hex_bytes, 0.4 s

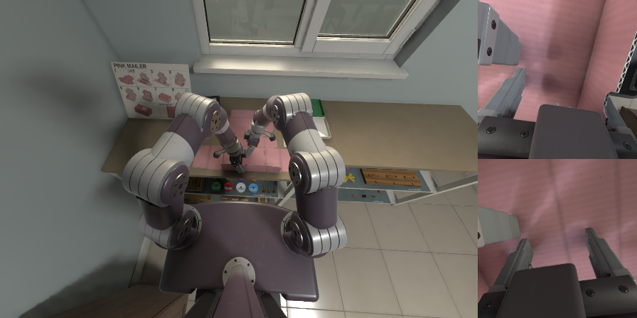R 55 730 490, -20 98 1, 8 1 100, 75. L 13 735 392, 26 96 1, -5 3 -100, 85. Base. Camera 751, 0 87 49, 100 0 0

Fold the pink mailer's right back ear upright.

61584971176B777D15FF57F880A81D800800800189800800800
